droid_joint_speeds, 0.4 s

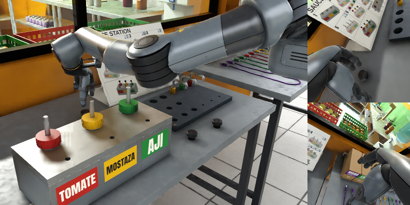R joints 12 79 31 132 74 -113 56, 431 -396 466, -1 0 -100, 90 -43 -1, 96, tips 17 -13 122, 29 106 123, 6 107 125, -18 107 121. L joints 47 52 -45 74 91 -58 -39, 667 251 102, -2 0 -100, -56 83 1, 66, tips 17 -5 124, 27 -88 125, 6 -88 125, -13 -40 67. Torso joints 691. Base. Camera -67 908 543, 51 -74 -43, -82 -58 3

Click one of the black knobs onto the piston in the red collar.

[0.00, 0.00, 0.01, 0.01, 0.00, -0.01, 0.00, 0.00, 0.000, 0.000, 0.000, 0.000, 0.000, 0.000, 0.000, 0.000, 0.000, 0.000, 0.000, 0.000, 0.13, -0.38, -0.24, -0.34, -0.60, 0.40, 0.90, 0.30, 0.000, 0.000, 0.000, 0.000, 0.000, 0.000, 0.000, 0.000, 0.000, 0.000, 0.000, 0.000, 0.000, 0.000, 0.000, 0.000]
